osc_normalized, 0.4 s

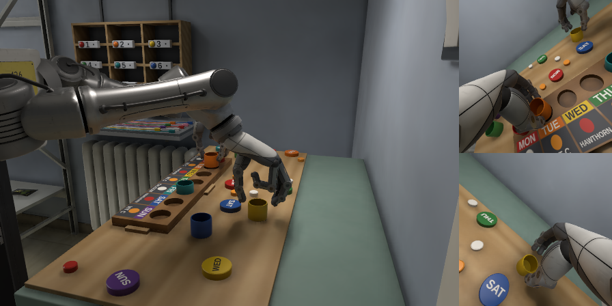R 793 16 919, 0 0 -100, 98 19 0, 52, tips 13 17 134, 25 85 136, 6 84 135, -11 44 72. L 592 247 925, 0 0 -100, -100 -4 0, 35, tips 14 -25 134, 26 -77 136, 7 -75 135, -11 -47 60. Base. Camera 948 -630 1208, -31 91 -28, 95 32 0

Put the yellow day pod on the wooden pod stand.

[0.003, -0.002, -0.088, 0.000, 0.000, 0.000, 0.29, 0.009, 0.039, 0.000, 0.000, -0.055, 0.000, 0.000, -0.048, 0.000, 0.000, 0.000, 0.000, -0.006, 0.000, -0.070, 0.000, 0.000, 0.000, 0.60, 0.000, 0.012, 0.002, 0.000, -0.006, 0.001, 0.000, 0.000, 0.000, 0.000, 0.000, 0.000, 0.000, 0.000, 0.000]
